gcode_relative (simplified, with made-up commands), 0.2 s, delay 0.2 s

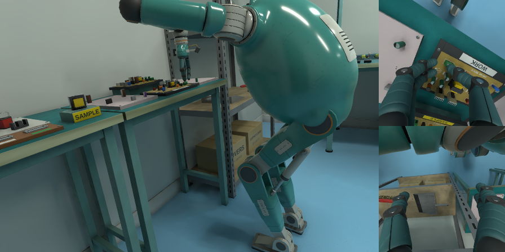R 220 -283 1036, 1 -1 -100, 0 100 -1, 126, tips 0 -75 146, 12 74 147, -12 74 147. L 395 142 849, 0 1 -100, -46 89 0, 18, tips 0 18 146, 12 -17 146, -12 -17 147. Base. Camera -321 1001 949, 62 -73 -29, -78 -61 -12

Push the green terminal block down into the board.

T2 G91 G1 X0.0 Y-0.1 Z-4.5 A0.0 B0.0 C0.0 S18.3
